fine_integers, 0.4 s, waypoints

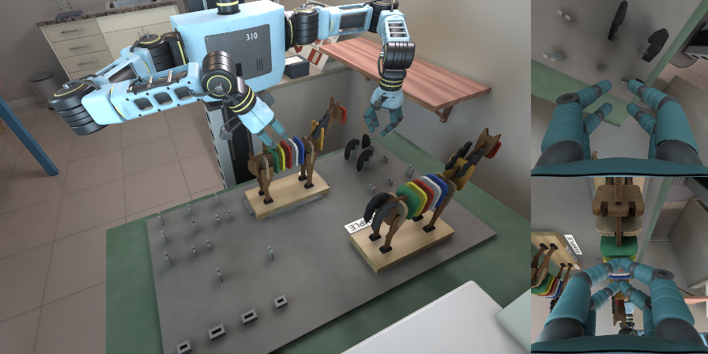R 412 -25 1025, -1 52 -85, -100 -1 0, 0, tips 18 -3 129, 19 6 129, -19 4 130, -19 -5 129. L 379 346 920, 1 0 -100, -89 -45 -1, 20, tips 19 18 131, 19 -18 131, -19 -18 131, -19 18 131. Base. Camera 922 -252 1419, -69 25 -68, 40 91 -7
41156,-2504,102518,-19179,19028,5459,0,1804,-261,12928,1857,619,12902,-1857,445,12969,-1857,-457,12946,37939,34622,92017,-26726,16437,-220,1955,1904,1753,13085,1857,-1822,13113,-1857,-1792,13101,-1857,1835,13066,0,0,0

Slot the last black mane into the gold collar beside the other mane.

41211,-2547,102040,-19249,18926,5504,2,1828,2629,10890,1857,-3465,9405,-1857,-3480,9307,-1857,3506,9362,33434,36355,89253,-24003,20217,-22,1956,1905,1758,13082,1857,-1832,13108,-1857,-1849,13093,-1857,1845,13061,22,-6,-7
